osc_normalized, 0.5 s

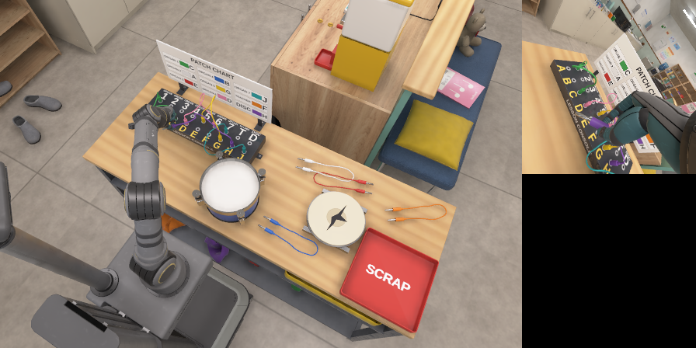R 484 246 215, 3 -9 -100, 94 35 0, 1, tips 13 29 104, 13 49 105, 6 37 53. Base. Camera 9 -381 1259, 39 22 -89, 49 -87 0

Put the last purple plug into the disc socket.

[0.180, -0.610, 0.052, -0.466, -0.104, -0.282, 1.00, 0.000, 0.000, 0.000, 0.000, 0.000, 0.000, 0.000, 0.000, 0.000, 0.000, 0.000, 0.000]
